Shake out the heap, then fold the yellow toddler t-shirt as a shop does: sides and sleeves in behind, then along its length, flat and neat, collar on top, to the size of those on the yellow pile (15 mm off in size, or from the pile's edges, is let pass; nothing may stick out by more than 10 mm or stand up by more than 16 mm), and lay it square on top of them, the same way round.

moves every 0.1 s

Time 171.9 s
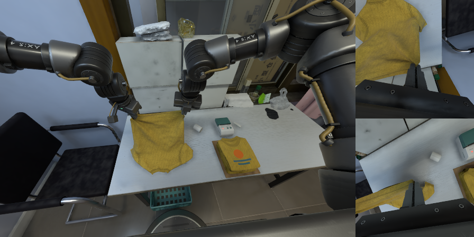C545 R507598359491595530599511495002e569507325 L448598353502595531408490537002e396508305

R497525526 L497525526502497499500
R497527525502500501500 L497526525502497499500
R497527525 L497527524501497499500
R498527523 L497527523501497499500
R498527522502500500500 L498527522501497499500e506520510
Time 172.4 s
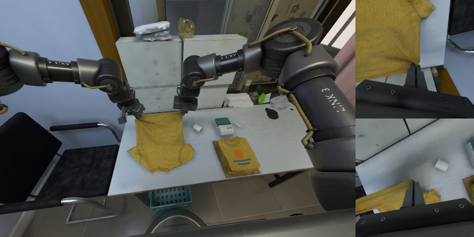C545 R506612372490594532599512495002e565519330 L446612365502594533406491532002e398520311

R498528520 L498528520501497499500e507519509
R498528518 L498529518501497499500
R499530517e490522505 L498530517501496498500
R498530516e490520504 L498530517
R498530516500500500500 L498530516500497499500
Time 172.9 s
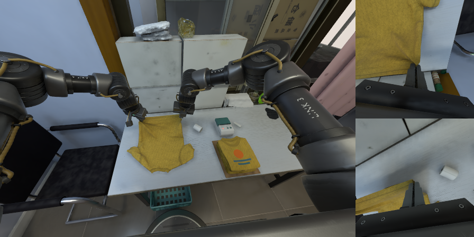C545 R505626381491594533599512495002e560530333 L445626374502594534404493527002e402531316

R498529515 L498529515500497499500
R499529514 L499529513500497499500
R499527512 L499528512501497499500
R499525510 L499525511
R499523509e497525501 L499522509
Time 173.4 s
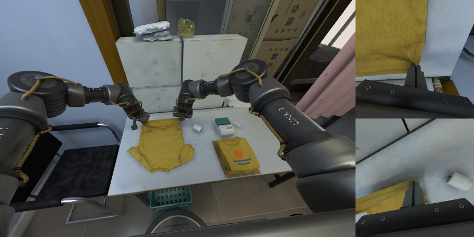C545 R504640387491594533599512495002e555542335 L445640381502594534403494523002e406543319

R499522508e497527501 L499521508e508514503
R500521507e494522499 L499522507e507517502
R499520507 L500520508
R499521506 L500521506e504523500
R499518506 L499518506
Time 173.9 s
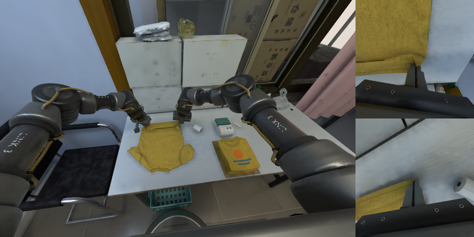C545 R504651391491594533599512495002e552553334 L445651385502594534403494523002e409552320

R500516506 L499516505
R500513504e497518499 L500512504
R500510503 L500510503
R501505502
L500502500
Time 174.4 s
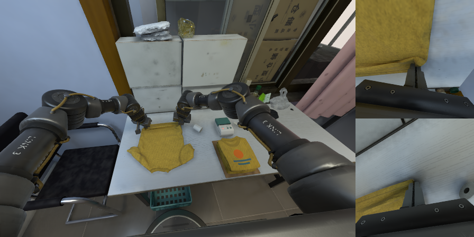C545 R504656393490594533599512495002e550560334 L444656386502594534403494523002e411558320

hold
R500501500
R500501500
hold
R500500500500500500510 L500501500500500500510
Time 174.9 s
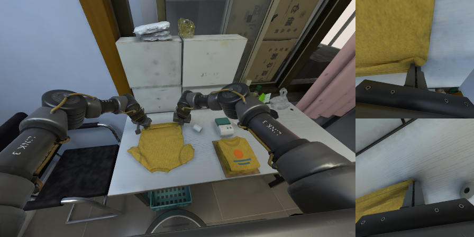C545 R504656393490594533599512495002e550560334 L444656386502594534403494523002e411558320

R500500500500500500508 L499501500500500500508
hold
hold
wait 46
R500499501500500500510 L500500500499500500510
hold
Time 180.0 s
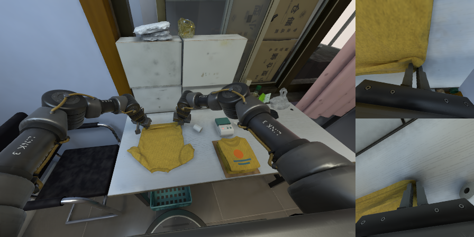C545 R504656393490594533599512495010e550560334 L444656386503594534403494523010e411558320

R501499501500500500520 L500500501500500500520
L499500501
R502498501500500500506 L498498501500500500503
R502493502500501500500 L498495502500499500500
R502488504500501500504 L497490504500498501503
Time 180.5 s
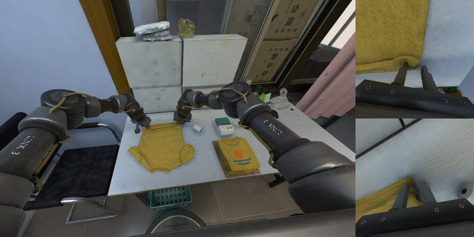C545 R505654393491594533599512495037e551559334 L443655387502594534403494522036e411557320

R502483505500501501500 L496485504500498501500
R503479505500501501503 L495482505500497501504
R504477504500502501500 L494482504500497501500
R502477502499502500500 L495483503500497500500
R501478496499502500500 L494485501501498500500
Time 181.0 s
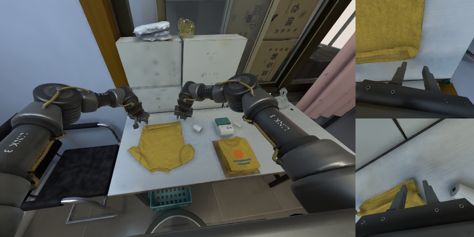C545 R506643395491594533599513492040e553552335 L441646389500594534402493518040e410552320

R499480487498502500500 L495487500501498500500e495489500
R500481478497502501500 L495489498501497500500e495489499
R499480472497502501500 L496488498
R499479467497503501500 L495489498500498500500
R498480463496503500500 L494489498500498500500
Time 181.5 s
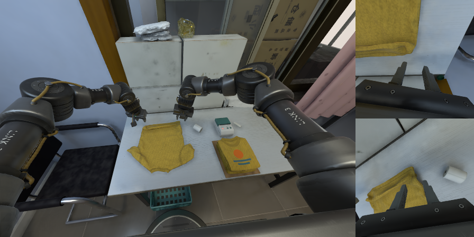C545 R505634383490595529598514487040e560544335 L438641388498594535401493514040e407548320

R498480461496503500500 L494489498501497500500
R498481458496503500500 L494489498501497500500
R498481457496502501500 L495490498501497500500
R498482457496502501500 L495490498
R498483459496503500500e505485498 L496491498501498500500
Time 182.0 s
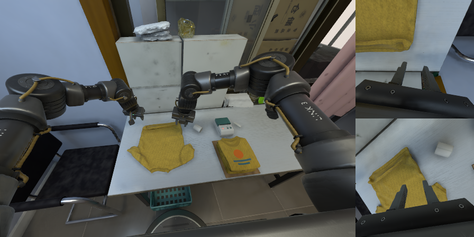C545 R504624362490597524597514482040e566536334 L436635387497593536401493509040e404544319

R498485461496503500500e501483497 L496492498501498499500
R498486465496502500500e501487498 L496493498500498499500
R499488468497502500500e501490498 L496494498500498500500
R499489475497502501500 L498494499
R499492480 L498496499500499500500
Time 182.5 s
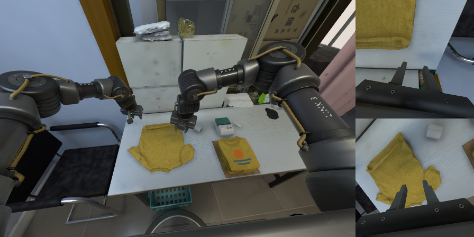C545 R504617346491598520596514478040e567530333 L434632387496593537400493506040e402542318

R499495489498501500500
R499498495
hold
hold
hold
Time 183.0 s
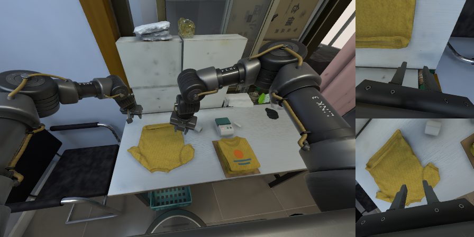C545 R503617344491598519596513477040e567529333 L434632387496593537400494506040e401542317

L502502500500504500500
L504504501500508500500
L505506502499512500500
L507507503499514499500
L508508504498516499500
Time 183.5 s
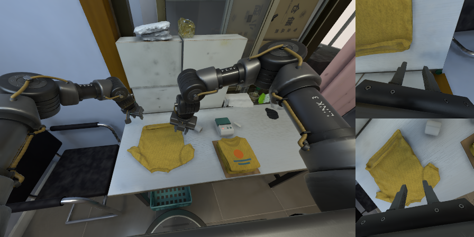C545 R503617344491598519596513477040e567529333 L436634388503593536403494523040e401543317

L509510504498518499500e505503502
L510511504498519500500
L510511504498519500500
L511511504498519499500
L510512503498519499500
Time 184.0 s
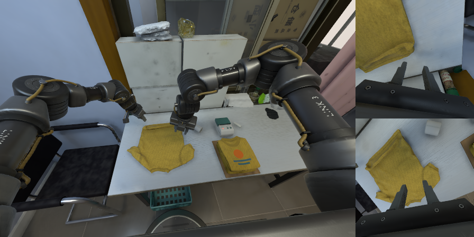C545 R503617344491598519596513477040e566529333 L441640390515594529415497553040e405546319

L510512503499519499500
L509513503499519499500
L508512503498517500500
L507512503498515500500
L506512502499513500500
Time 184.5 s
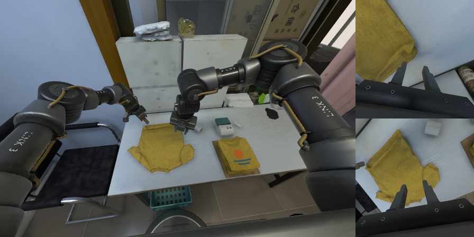C545 R503617344491598519596513477040e566529333 L445646391523595520435499576040e413552321

L504511501499511499500
L503511500
L501512500500502500500e505515500
L500512500e503516499
L500513500
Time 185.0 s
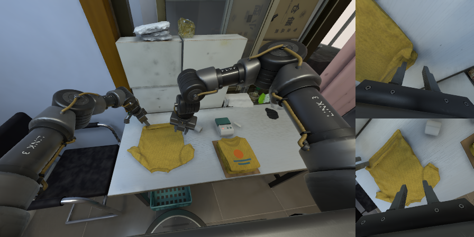C545 R503617344491598519596513477040e567529333 L446652391525595518441500581040e417558321

L500511500
L501511500
L500508500
L500507500
L499504500
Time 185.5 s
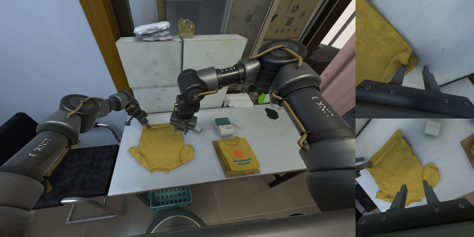C545 R503617344491598519596513477040e567529333 L446656392525595518441500581040e419563321

hold
hold
L499502500500500500495
hold
hold
L500502500
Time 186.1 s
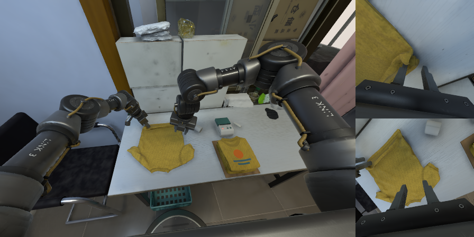C545 R503617344491598519596513477040e566529333 L446656392526595518441500581035e419563321

L500503500500500501496
hold
L500503499500500501495
hold
hold
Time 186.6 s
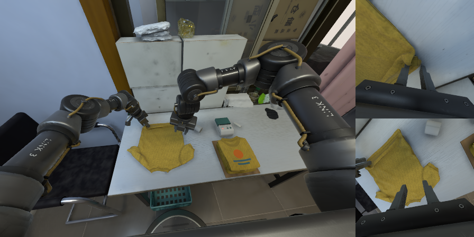C545 R503617344491598519596513477040e566529333 L446656391525595518441500581026e419563321

L500503499500500500500
L500503499500500500496
hold
hold
L499503500500500500495
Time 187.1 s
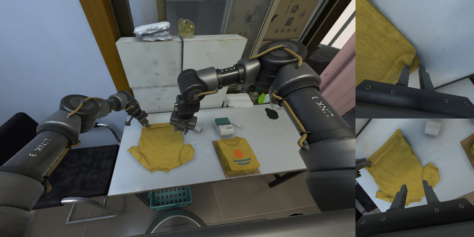C545 R503617344491598519596513477040e566529333 L446656391525595518441500581018e419563321

L500503499
hold
hold
hold
L499503499500500501496
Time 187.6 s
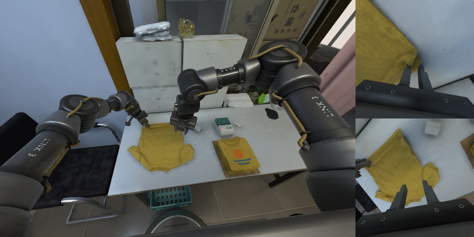C545 R503617344491598519596513477040e566529333 L447656391526595518441500581014e418563321

L500503499
hold
hold
L499503500500500500496
hold
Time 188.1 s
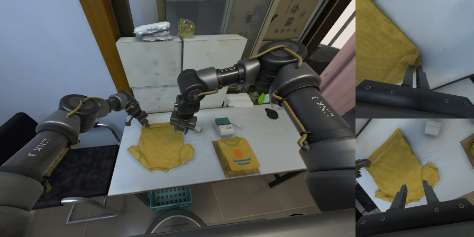C545 R503617344491598519596513477040e566529333 L447656391525595518442500581009e418563321

L499503499500499500497
hold
L500503499500500501504
hold
L500503499500500500495
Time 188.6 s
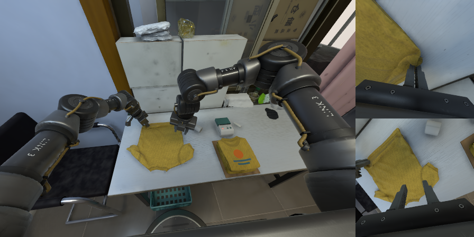C545 R503617344491598519596513477040e566529333 L447656391525595518441500581004e418563321

hold
hold
hold
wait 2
L499502500500501501500
L498500501502502502500
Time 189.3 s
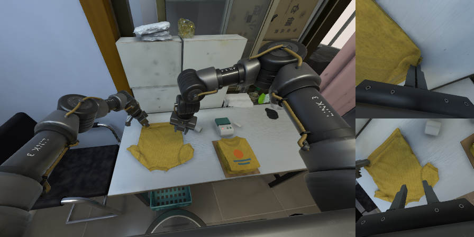C545 R503617344491598519596513477040e566529333 L447656391525595519442499581002e417563321

L497496502504503503500
L497493503505504503500
L497490503505505503500
L496488504506505504500
L496487504506505504500
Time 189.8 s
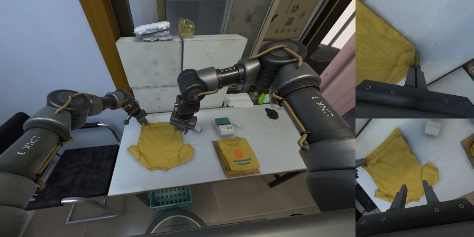C545 R503617344491598519596513477040e567529333 L445652392521594525448489585002e413558321

L497488504506506504500
L497490505507506504500
L497492505506505504500
L498496503505505504500
L499500503504505503500
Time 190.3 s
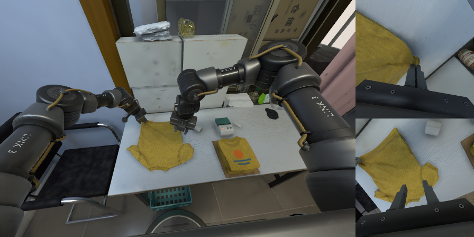C545 R503617344491598519596513477040e567529333 L444648394518593533458477588002e410554320

L498506503503505503500
L498510503502505504500
L499510503501505504500e507511501
L500508502501504503500
L499506501501503502500
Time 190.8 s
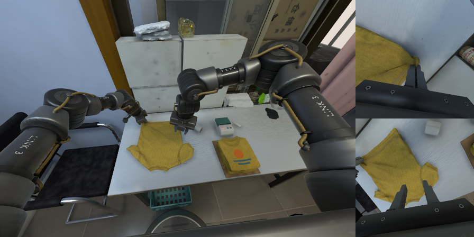C545 R503617344491598519596513477040e566529333 L443652395515593534466473590002e412557320

hold
hold
hold
hold
L500502500497496498500
L500505500493493495500
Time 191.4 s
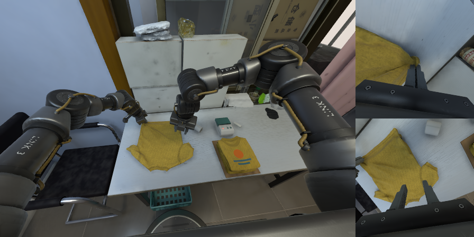C545 R503616344491598519596513477040e567529333 L443653396516593532464475590002e413558321

L500506500491492494500
L500506500491493495510
L499503501494495497506
L499501502497498498512
L498499503
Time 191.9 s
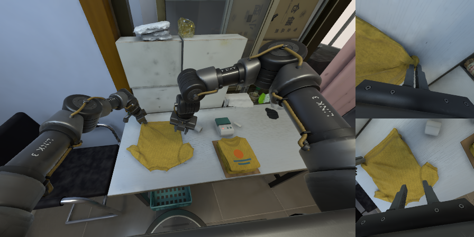C545 R503616344491598519596513477040e566529333 L442655396520595524455487588011e420563321

L498499503500500500514
L498499503
L499498502501499500504
L499495501501496500500
L498491500502493500504
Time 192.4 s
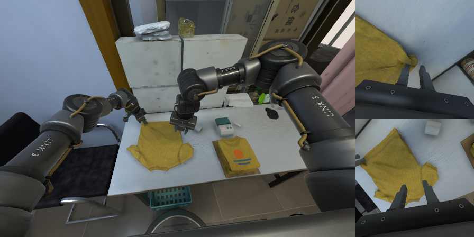C545 R503617344491598519596513477040e567529333 L442654397519595525452486587028e421563321

L497486499502490500500
L498483498502488500503
L498481498503487500500
L499480497503486500504
L499481497503486500500
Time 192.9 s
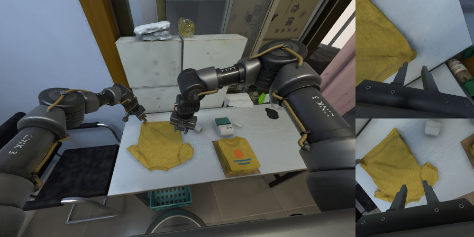C545 R503617344491598519596513477040e567529333 L441645396512594533434483573035e411556320

L498482497503486500500
L499485497502485499500
L500487496502485498500
L501488495502484498500e493492497
L500488494502484498503e494491498
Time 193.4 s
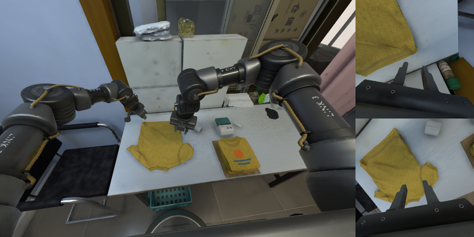C545 R503617344491598519596513477040e567529333 L441638394505592539417482553035e406552319

L501488494501483497500
L501489494501483497504
L500490494501485498500
L500491495501486498500
L500492496501487498500
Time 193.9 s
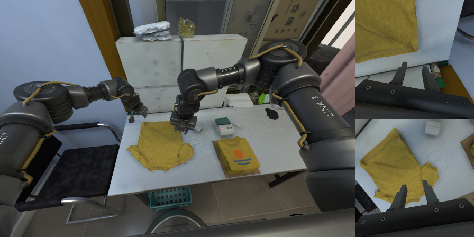C545 R503617344491598519596513477040e567529333 L441633392498591542405485528039e405549319

L501494496501489499500
hold
L500498499500498500500
hold
hold
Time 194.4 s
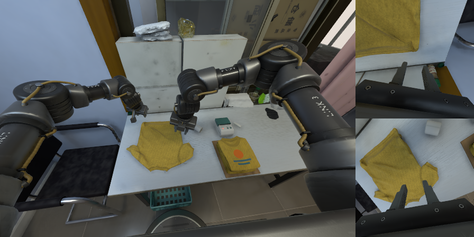C545 R503617344491598519596513477040e567529333 L441632391495591542403485521039e405549319

L500500500
L502500501 B500500501
R499500500 L504500501 B500500504
R496500500500499500500 L505500501500501500500 B500500507
R494500500500498500500 L506500502 B500500511
R492500500500498500500 L508500503500502500500 B500500514
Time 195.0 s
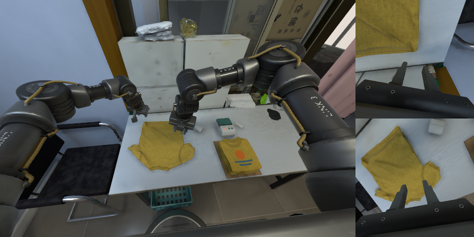C545 R502617344491598518597513478040e565529333 L442632392496591542403485522039e407549319

R492500500500498500500 L511500504500502500500 B500500517
R493500500 L515500505500503500500 B500500519
R495500499500499500500 L519500505500503500500 B500500521
R496500499500499500500 L522500506500503500500 B500500522
R497500499 L525500506500504500500e522498505 B500500522
